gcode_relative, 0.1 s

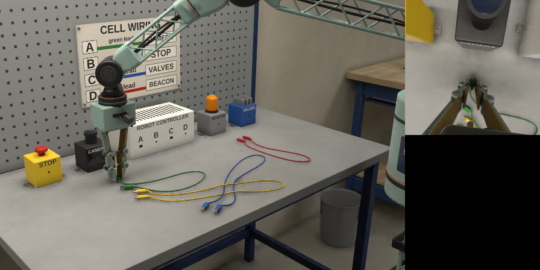R 803 -677 28, 0 0 -100, -100 0 0, 19. Base. Camera 1589 652 711, -62 -71 -34, -75 66 0

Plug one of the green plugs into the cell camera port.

G91 G1 X0.0 Y0.0 Z-0.8 A0.0 B0.0 C0.0 S17.3
